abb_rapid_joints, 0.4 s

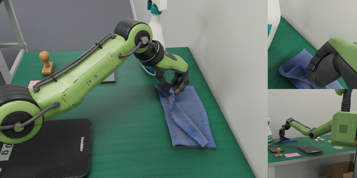R joints 51 22 59 -73 19, 704 -419 856, 4 -6 -100, 85 -53 7, 2, tips 16 42 122, 21 59 125, 4 59 125, -12 57 122. Torso joints 602. Camera 245 -650 1294, 58 46 -67, 63 -77 2
MoveAbsJ [50.7,22.3,58.8,-72.8,18.9], vmax, fine, tool0;
g_MoveTo 2.3;
Set_thumb [16.3,42.0,122.0];
Set_index [21.0,59.3,124.9];
Set_middle [4.1,59.4,124.6];
Set_ring [-12.4,56.6,121.9];
Set_torso [602.1];

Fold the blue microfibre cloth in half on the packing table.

MoveAbsJ [61.0,21.3,33.6,-52.3,8.1], vmax, fine, tool0;
g_MoveTo 0.0;
Set_thumb [16.4,51.0,119.0];
Set_index [20.8,51.8,122.7];
Set_middle [4.7,57.1,124.0];
Set_ring [-12.4,55.7,121.9];
